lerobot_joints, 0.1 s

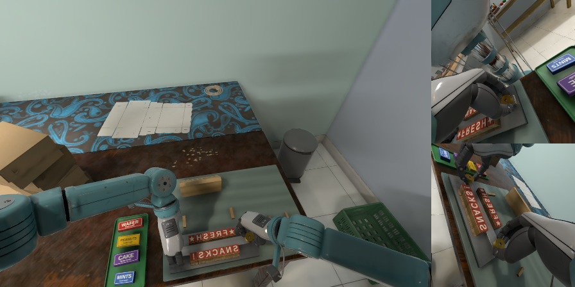R joints 7 45 -49 122 12 -54 31, 325 -154 800, -1 0 -100, 86 51 -1, 19, tips 14 29 124, 24 64 125, 6 64 125. L joints 64 16 -97 75 100 -80 -112, 328 67 800, 0 0 -100, 98 21 0, 19, tips 16 -30 124, 24 -64 125, 6 -64 126. Torso joints 364. Base. Camera 129 -15 1422, 69 -12 -72, -18 -98 0
{"right_j1.pos": 6.8, "right_j2.pos": 45.3, "right_j3.pos": -48.6, "right_j4.pos": 122.1, "right_j5.pos": 11.7, "right_j6.pos": -54.1, "right_j7.pos": 31.5, "right_grip.pos": 20, "right_thumb_x.pos": 14.4, "right_thumb_y.pos": 29.5, "right_thumb_z.pos": 123.8, "right_index_x.pos": 23.6, "right_index_y.pos": 63.9, "right_index_z.pos": 124.7, "right_middle_x.pos": 6.0, "right_middle_y.pos": 63.6, "right_middle_z.pos": 125.3, "left_j1.pos": 63.9, "left_j2.pos": 16.0, "left_j3.pos": -96.7, "left_j4.pos": 74.9, "left_j5.pos": 100.0, "left_j6.pos": -80.0, "left_j7.pos": -112.3, "left_grip.pos": 20, "left_thumb_x.pos": 15.9, "left_thumb_y.pos": -29.9, "left_thumb_z.pos": 124.0, "left_index_x.pos": 24.0, "left_index_y.pos": -64.3, "left_index_z.pos": 125.1, "left_middle_x.pos": 6.1, "left_middle_y.pos": -64.0, "left_middle_z.pos": 125.6, "t1.pos": 364.3, "forward.pos": 0.0, "left.pos": 0.0, "turn_left.pos": 0.0}

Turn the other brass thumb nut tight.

{"right_j1.pos": -2.8, "right_j2.pos": 31.3, "right_j3.pos": -41.9, "right_j4.pos": 123.6, "right_j5.pos": -11.1, "right_j6.pos": -71.3, "right_j7.pos": 51.3, "right_grip.pos": 5, "right_thumb_x.pos": 16.6, "right_thumb_y.pos": 40.2, "right_thumb_z.pos": 120.8, "right_index_x.pos": 22.7, "right_index_y.pos": 58.9, "right_index_z.pos": 123.3, "right_middle_x.pos": 5.8, "right_middle_y.pos": 57.1, "right_middle_z.pos": 122.8, "left_j1.pos": 66.9, "left_j2.pos": 7.6, "left_j3.pos": -102.7, "left_j4.pos": 70.4, "left_j5.pos": 96.5, "left_j6.pos": -90.0, "left_j7.pos": -131.2, "left_grip.pos": 5, "left_thumb_x.pos": 15.7, "left_thumb_y.pos": -41.2, "left_thumb_z.pos": 121.0, "left_index_x.pos": 23.1, "left_index_y.pos": -58.4, "left_index_z.pos": 123.4, "left_middle_x.pos": 6.0, "left_middle_y.pos": -57.1, "left_middle_z.pos": 123.1, "t1.pos": 363.4, "forward.pos": 0.0, "left.pos": 0.0, "turn_left.pos": 0.0}
